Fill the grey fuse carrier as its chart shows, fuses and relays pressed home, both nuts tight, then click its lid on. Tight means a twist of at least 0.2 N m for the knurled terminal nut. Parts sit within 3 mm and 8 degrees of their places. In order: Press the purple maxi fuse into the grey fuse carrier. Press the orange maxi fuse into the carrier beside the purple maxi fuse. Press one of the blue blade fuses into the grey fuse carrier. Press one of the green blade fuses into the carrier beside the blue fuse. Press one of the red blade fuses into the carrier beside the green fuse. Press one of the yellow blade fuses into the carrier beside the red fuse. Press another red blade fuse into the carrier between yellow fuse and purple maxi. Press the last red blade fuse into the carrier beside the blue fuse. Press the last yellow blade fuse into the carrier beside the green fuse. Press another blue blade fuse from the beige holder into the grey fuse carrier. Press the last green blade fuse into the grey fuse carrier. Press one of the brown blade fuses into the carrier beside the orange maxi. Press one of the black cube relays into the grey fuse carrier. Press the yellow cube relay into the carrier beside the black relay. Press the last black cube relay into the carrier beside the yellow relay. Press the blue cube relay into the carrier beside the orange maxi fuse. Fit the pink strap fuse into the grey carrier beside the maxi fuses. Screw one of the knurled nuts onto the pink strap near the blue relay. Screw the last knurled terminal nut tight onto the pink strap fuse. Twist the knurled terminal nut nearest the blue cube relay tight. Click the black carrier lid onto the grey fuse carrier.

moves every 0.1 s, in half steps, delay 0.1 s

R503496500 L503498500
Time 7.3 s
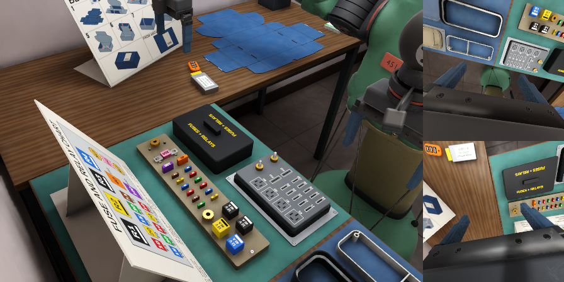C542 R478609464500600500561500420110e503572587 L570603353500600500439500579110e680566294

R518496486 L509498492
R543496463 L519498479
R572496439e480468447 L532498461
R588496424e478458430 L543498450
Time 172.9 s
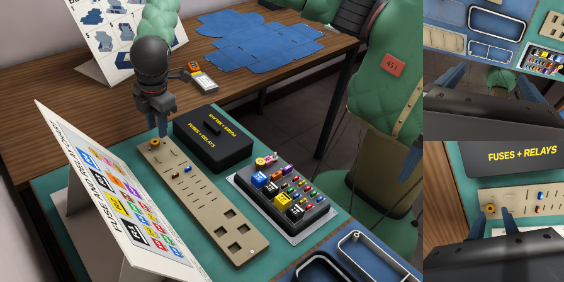C542 R468653426500600500574500433034e486579550 L586603332500600500439500579110e703574292

R491546506499478502500
R498542503
R502530501
R503514500500500500500
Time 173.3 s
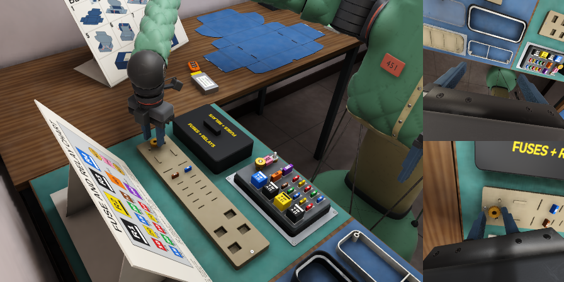C542 R465662427500600500583500444034e485584551 L586603332500600500439500579110e703574292

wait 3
R502498501
hold
R503498500
hold
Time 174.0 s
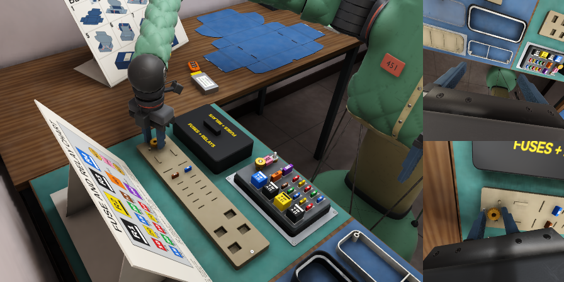C542 R466664427500600500583500444034e485585550 L586603332500600500439500579110e703574292

hold
hold
R502498501500500500483
hold
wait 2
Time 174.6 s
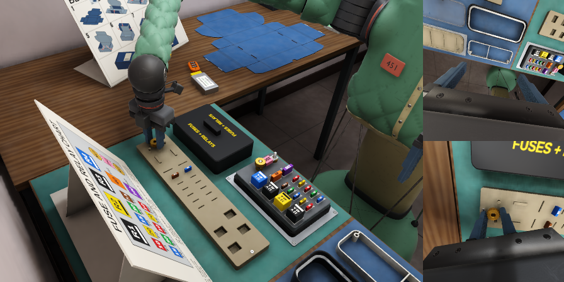C542 R466664427500600500583500445023e485585550 L586603332500600500439500579110e703574292

R502496501
hold
R502496501500500500492
hold
R514488498500496500500
R544464491500486500500e500482487
R579442485500476500500e501474483
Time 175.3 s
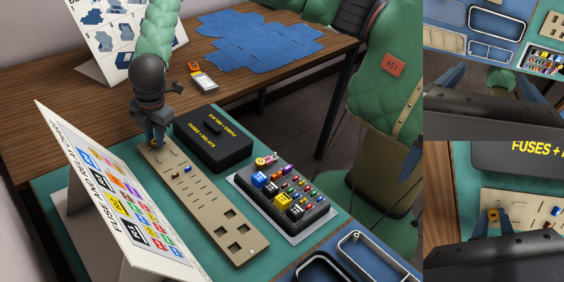C542 R467663426500600500584500445023e485585550 L586603332500600500439500579110e703574292

R608430477500470500500e500472477
R622442475500466500500e499474469
R632462472500462500500e496478459
R631484474501462498500e493488447
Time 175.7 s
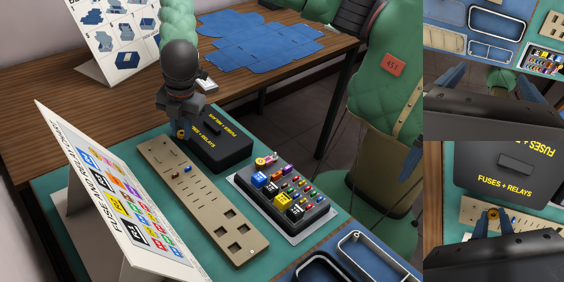C542 R488651422499600500593501464023e485578547 L586603332500600500439500579110e703574292

R626494473500462497500e492488444
R629498473498462499500e493490434
R628498474500462500500e493490427
R621498477500464500500e495488424
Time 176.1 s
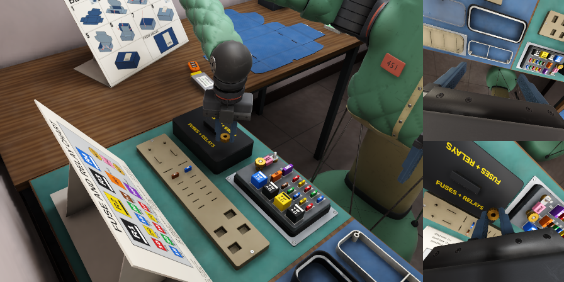C542 R515649416500600500600500492023e484574537 L586603332500600500439500579110e703574292

R611500476500468497500e498492420
R589502482500474497500
R564506488500482500500
R536506495500490500500
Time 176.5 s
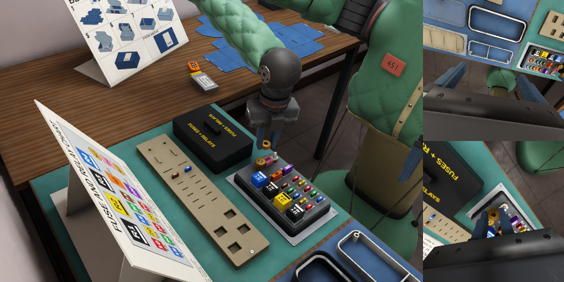C542 R539650411500600500599500516023e484571522 L586603332500600500439500579110e703574292

R517506501
R504504501498498499500
R499502502
hold
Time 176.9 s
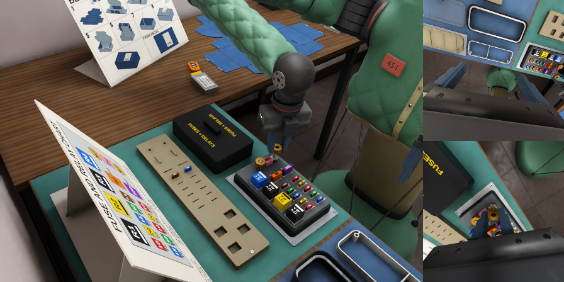C542 R544652410500600500598500521023e484572518 L586603332500600500439500579110e703574292

hold
hold
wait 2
R499496504
hold
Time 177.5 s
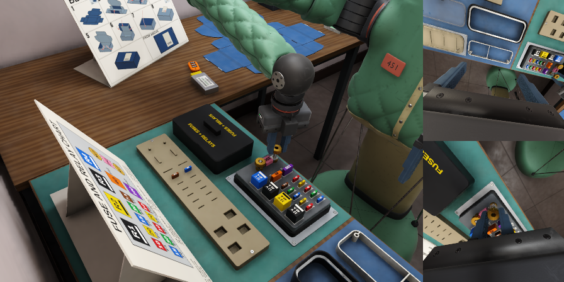C542 R544652410500600500598500521023e484572518 L586603332500600500439500579110e703574292

hold
hold
R502500501
R500504503
R500508503
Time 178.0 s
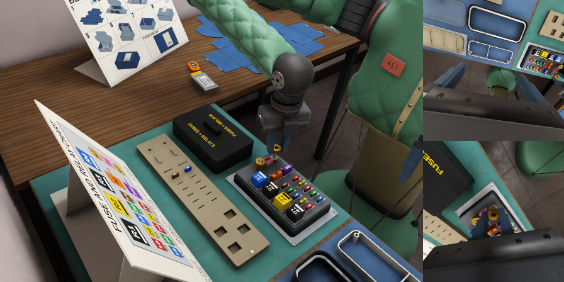C542 R544652410500600500598500521023e484572518 L586603332500600500439500579110e703574292

R500510503
R500512503
R500510503500506500500
R500506503500532500500e500500493
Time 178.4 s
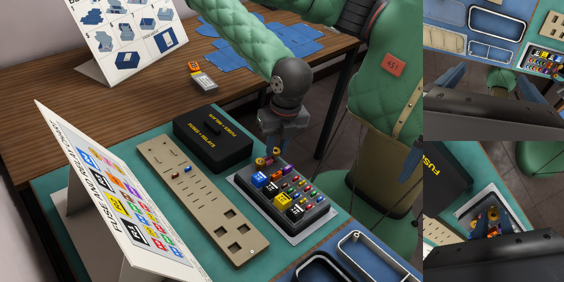C542 R543655410500600500598500521023e483574518 L586603332500600500439500579110e703574292

R500500503500562500500
R499498502500590500500e503490492
R499498502500606500500
R499498502500612500500e504488491
